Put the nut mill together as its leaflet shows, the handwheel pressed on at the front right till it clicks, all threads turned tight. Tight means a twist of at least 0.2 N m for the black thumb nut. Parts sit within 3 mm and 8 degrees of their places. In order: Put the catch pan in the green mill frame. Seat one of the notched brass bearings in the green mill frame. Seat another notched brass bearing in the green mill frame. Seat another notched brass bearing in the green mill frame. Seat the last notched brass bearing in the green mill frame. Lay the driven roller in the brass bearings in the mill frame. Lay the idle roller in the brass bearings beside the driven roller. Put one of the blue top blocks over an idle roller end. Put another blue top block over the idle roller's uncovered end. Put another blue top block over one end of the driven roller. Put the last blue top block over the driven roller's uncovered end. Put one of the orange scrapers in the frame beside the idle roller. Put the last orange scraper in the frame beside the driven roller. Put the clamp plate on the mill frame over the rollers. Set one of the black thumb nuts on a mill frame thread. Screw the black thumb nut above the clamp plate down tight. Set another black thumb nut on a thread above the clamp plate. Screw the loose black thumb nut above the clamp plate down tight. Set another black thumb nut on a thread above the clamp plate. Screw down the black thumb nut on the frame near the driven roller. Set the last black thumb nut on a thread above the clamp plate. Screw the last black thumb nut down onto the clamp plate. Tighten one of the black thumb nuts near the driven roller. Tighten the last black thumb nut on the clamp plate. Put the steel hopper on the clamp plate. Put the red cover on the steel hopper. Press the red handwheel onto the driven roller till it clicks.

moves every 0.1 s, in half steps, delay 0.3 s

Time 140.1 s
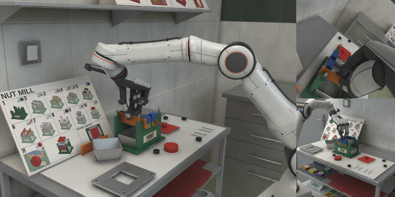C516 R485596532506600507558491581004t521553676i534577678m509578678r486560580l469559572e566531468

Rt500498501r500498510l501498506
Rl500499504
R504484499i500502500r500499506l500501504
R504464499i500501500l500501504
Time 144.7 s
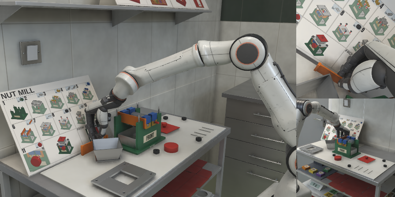C516 R452621527497600503418495557001t521556677i534577678m509578678r486557593l470556584e575525471

R504484499r500500496l501501497
R504462499500502500500r500500496l501501497
R502428501500506500500m500491496r499501496l500501497
R503402499500512500500r499501496l500501497
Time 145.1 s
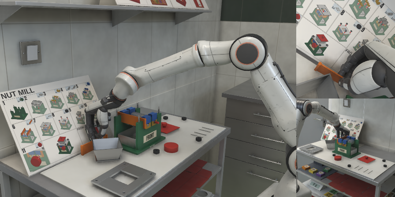C516 R453620527497600503418496557000t521557677i534577678m508578678r486557588l470557579e576525471

R503384499500514500500
R503376499501516498500r500501496l500501497
R511378504501522498500
R526384510501532498500
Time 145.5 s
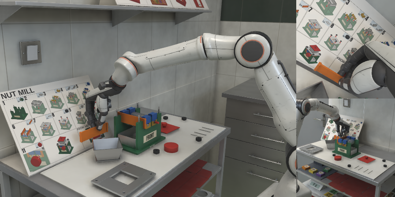C516 R452601527496600503423495563000t521557677i534577678m509578678r486558584l470558575e579523469

R548410520499544497500r500502498l500501499
R568448529499558496500
R580482537500566494500
R584496539500566494500r499502499
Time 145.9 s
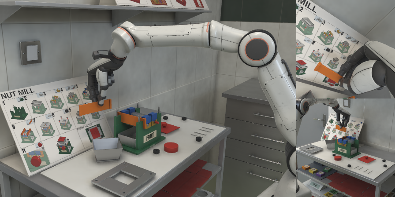C516 R457578529497600504440495580000t521557677i534577678m509578678r486559581l469559573e580521467

R585500541500566494500
R587500542500566494500
R588500540498566493500
R586500540498568493500
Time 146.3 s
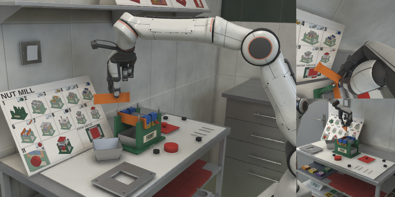C516 R475575537501600503484497599000t521557677i534577678m509578678r486561579l469560573e581521467

R584510539499568491500
R578526537499564491500
R564540529498552493500
R538550518498532493500
